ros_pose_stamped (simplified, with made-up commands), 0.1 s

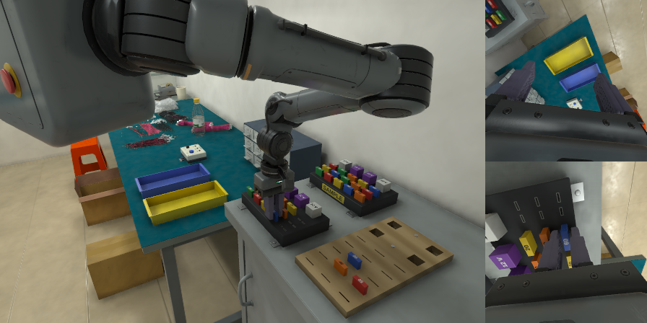R 354 -200 60, 0 0 -100, -91 42 0, 18. L 320 184 415, 0 0 -100, -42 91 0, 94. Base. Camera -226 -577 550, 69 57 -44, 62 -78 -3
right_pose: {position: {x: 0.3539, y: -0.2002, z: 0.0600}, orientation: {x: 0.539, y: -0.842, z: 0.000, w: 0.000}}
right_gripper: {position: 0.0181}
left_pose: {position: {x: 0.3202, y: 0.1842, z: 0.4155}, orientation: {x: 0.216, y: -0.976, z: 0.000, w: 0.001}}
left_gripper: {position: 0.0940}
base: {forward: 0.0000, left: 0.0000, turn_left: 0.000}

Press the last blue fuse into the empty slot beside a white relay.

right_pose: {position: {x: 0.3539, y: -0.2002, z: 0.0690}, orientation: {x: 0.539, y: -0.842, z: 0.000, w: 0.000}}
right_gripper: {position: 0.0241}
left_pose: {position: {x: 0.3203, y: 0.1844, z: 0.4153}, orientation: {x: 0.217, y: -0.976, z: 0.001, w: 0.000}}
base: {forward: -0.0001, left: 0.0001, turn_left: 0.000}
